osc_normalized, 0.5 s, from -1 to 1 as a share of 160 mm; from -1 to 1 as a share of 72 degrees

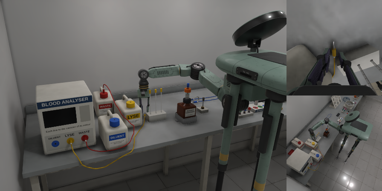R 655 373 847, -18 3 -98, -45 -89 6, 27. Base. Camera -778 969 1565, 86 -35 -37, -38 -93 0

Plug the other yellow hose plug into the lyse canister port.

[0.000, 0.001, -0.125, 0.000, 0.000, 0.000, 0.60, 0.000, 0.000, 0.000]
